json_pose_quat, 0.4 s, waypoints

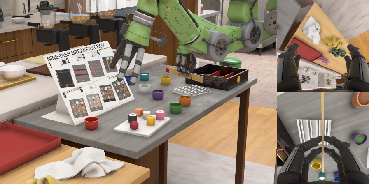R 500 -235 108, 1 0 -100, 28 96 1, 0, tips 19 -7 146, 18 8 146, -18 7 145, -18 -7 145. L 254 634 321, 27 26 -93, -69 72 0, 126, tips 18 74 147, 18 -74 147, -18 -74 147, -18 74 147. Base. Camera -494 1686 642, 53 -80 -28, -84 -55 0
{"right": {"position": [0.500, -0.235, 0.108], "rotation": [0.003, 0.143, 0.990, 0.002], "gripper": 0.000, "thumb": [0.019, -0.007, 0.146], "index": [0.018, 0.008, 0.146], "middle": [-0.018, 0.007, 0.145], "ring": [-0.018, -0.007, 0.145]}, "left": {"position": [0.254, 0.634, 0.321], "rotation": [0.178, -0.368, 0.910, 0.070], "gripper": 0.126, "thumb": [0.018, 0.074, 0.147], "index": [0.018, -0.074, 0.147], "middle": [-0.018, -0.074, 0.147], "ring": [-0.018, 0.074, 0.147]}, "base": [0.000, 0.000, 0.000]}

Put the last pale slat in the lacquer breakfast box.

{"right": {"position": [0.479, -0.399, 0.121], "rotation": [-0.001, 0.020, 1.000, -0.001], "thumb": [0.019, 0.017, 0.131], "index": [0.018, -0.027, 0.123], "middle": [-0.018, -0.024, 0.124], "ring": [-0.018, 0.025, 0.124]}, "left": {"position": [0.254, 0.633, 0.322]}}
